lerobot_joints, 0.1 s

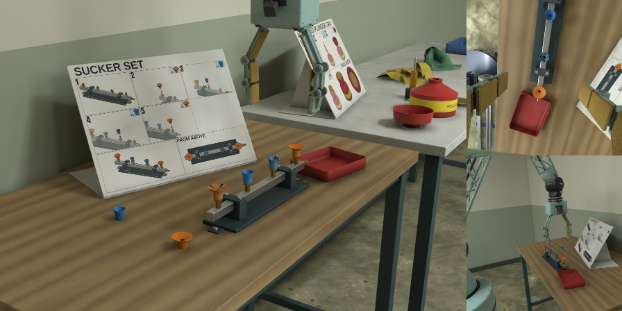R joints 66 27 117 -1 36 -65, 287 -588 1053, -1 0 -100, 0 -100 0, 136. Torso joints 161. Base. Camera 1420 41 1370, -79 -52 -32, -56 83 1
{"j1.pos": 66.0, "j2.pos": 27.0, "j3.pos": 117.4, "j4.pos": -1.1, "j5.pos": 36.2, "j6.pos": -64.9, "grip.pos": 77, "t1.pos": 160.9, "forward.pos": 0.0, "left.pos": 0.0, "turn_left.pos": 0.0}

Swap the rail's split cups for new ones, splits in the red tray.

{"j1.pos": 63.7, "j2.pos": 29.9, "j3.pos": 117.9, "j4.pos": 0.2, "j5.pos": 31.9, "j6.pos": -63.7, "grip.pos": 54, "t1.pos": 161.0, "forward.pos": -0.2, "left.pos": 0.0, "turn_left.pos": 0.0}
